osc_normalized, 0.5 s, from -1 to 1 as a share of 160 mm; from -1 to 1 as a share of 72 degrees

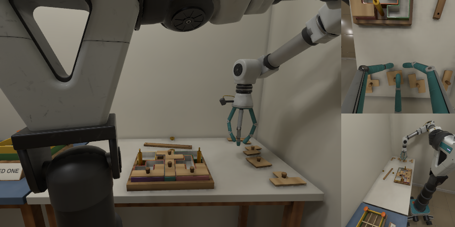R 239 -549 99, 0 0 -100, 70 -71 0, 31, tips 0 -22 200, 19 11 200, -19 11 200. Base. Camera -301 -80 382, 93 -29 -24, -30 -95 -1

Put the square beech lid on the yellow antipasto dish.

[-0.179, -0.377, -0.250, 0.000, -0.005, -0.019, 0.65, 0.000, 0.000, 0.000, 0.000, 0.000, 0.000, 0.000, 0.000, 0.000, 0.000, 0.000, 0.000]
